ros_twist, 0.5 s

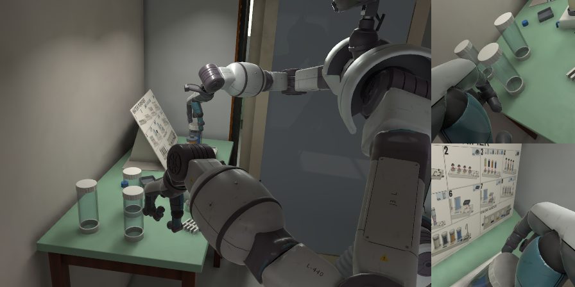R 642 -423 198, 0 1 -100, 53 -85 -1, 34, tips 3 21 150, 23 96 155, 9 56 79. L 562 251 133, 0 0 -100, -85 53 0, 18, tips 24 -31 133, 25 -86 136, 9 -54 93. Base. Camera 316 1028 663, 14 -93 -34, -98 -17 6

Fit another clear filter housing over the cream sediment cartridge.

right_twist: {linear: {x: 0.001, y: 0.000, z: 0.031}, angular: {x: 0.00, y: 0.00, z: 0.24}}
right_gripper: {position: 0.051}
right_thumb: {thumb_x: 0.034, thumb_y: -0.022, thumb_z: 0.006}
right_index: {index_x: -0.002, index_y: 0.025, index_z: 0.000}
right_middle: {middle_x: 0.000, middle_y: -0.005, middle_z: 0.026}
left_twist: {linear: {x: 0.000, y: 0.000, z: 0.000}, angular: {x: 0.00, y: 0.00, z: 0.00}}
left_gripper: {position: 0.018}
left_thumb: {thumb_x: 0.000, thumb_y: 0.000, thumb_z: 0.000}
left_index: {index_x: 0.000, index_y: 0.000, index_z: 0.000}
left_middle: {middle_x: 0.000, middle_y: 0.000, middle_z: 0.000}
cmd_vel: {linear: {x: 0.000, y: 0.000}, angular: {z: 0.000}}
